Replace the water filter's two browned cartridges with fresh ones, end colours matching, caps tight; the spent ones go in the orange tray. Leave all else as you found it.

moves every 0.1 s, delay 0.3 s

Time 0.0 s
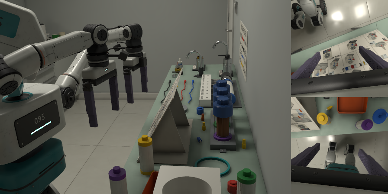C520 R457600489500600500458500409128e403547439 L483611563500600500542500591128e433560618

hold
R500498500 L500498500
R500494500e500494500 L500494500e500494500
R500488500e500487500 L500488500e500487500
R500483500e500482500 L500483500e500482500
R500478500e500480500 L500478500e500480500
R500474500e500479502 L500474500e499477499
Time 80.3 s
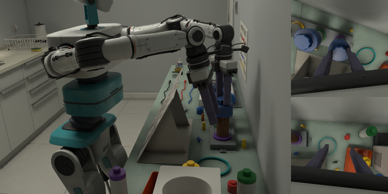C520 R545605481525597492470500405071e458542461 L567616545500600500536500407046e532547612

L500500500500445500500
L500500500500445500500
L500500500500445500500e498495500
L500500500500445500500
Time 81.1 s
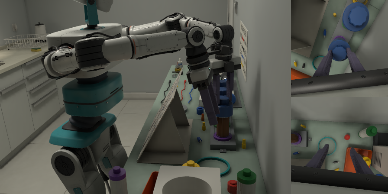C520 R545605481524597492470500405071e458542461 L567616545500600500589500546046e531545611

L500500500499445500500e499494500
L500500500499445500500
L500500500500445500500
L500500500500449500511e498496500
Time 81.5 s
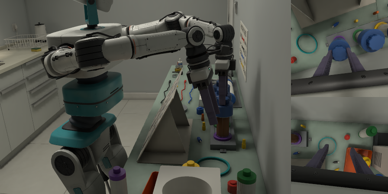C520 R545605481525597492470500405071e458542461 L567616545500600500526500597046e530543610

L500500500499469500500
L500500500500489500500
hold
hold
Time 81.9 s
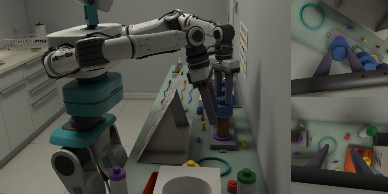C520 R545605481524597492470500405071e458542461 L567616545500600500452500587046e529541610

hold
L500500500499504500500
L500500500500524500500
L500500500500544500500e500501501
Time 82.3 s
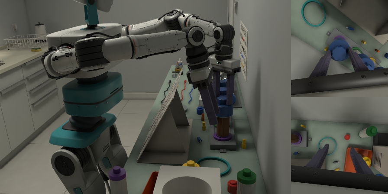C520 R545605481525597492470500405071e458542461 L567616545500600500448500585057e529541610

L500500500500553500500
L500499500500555499500
L500500500500555500500
L500501500500554500500e501503500
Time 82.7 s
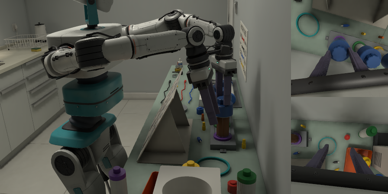C520 R545605481525597492470500405071e458542461 L567616545500600500490500600057e530541610

L500500500500554500500
L500499500500555500500
L500500500500555500500e501503500
L500501500500555499500
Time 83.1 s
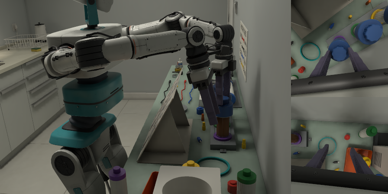C520 R545605481524597492470500405071e458542461 L567616545500600500567500574057e530543611

L500500500500555499500
L500500500501554500500
L500500500500554500500e500501500
L500501500500555500500
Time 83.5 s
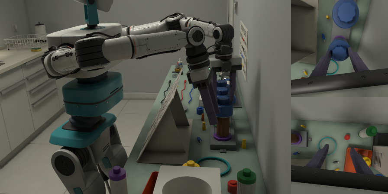C520 R545605481525597492470500405071e458541461 L567616545500600500600500499057e531545612

L500500500500555499500
L500500500500555500500e500501500
L500500500500555500500
L500499499500554500500
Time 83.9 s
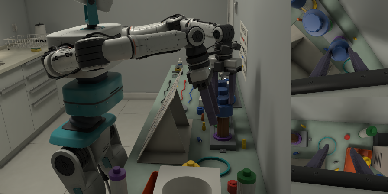C520 R545605481524597492470500405071e458542461 L567616545500600500566500425057e531547612

L500500500500554500500
L500500500500551500500e500501501
L500501501500532500500
L500500500
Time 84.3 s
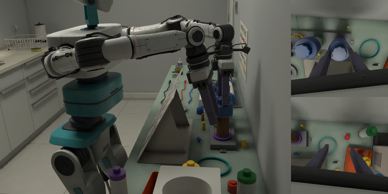C520 R545605481524597492469500405071e458542461 L567615545500600500489500401057e532548612

L500500500500501500500
L500500500500500500477
hold
hold
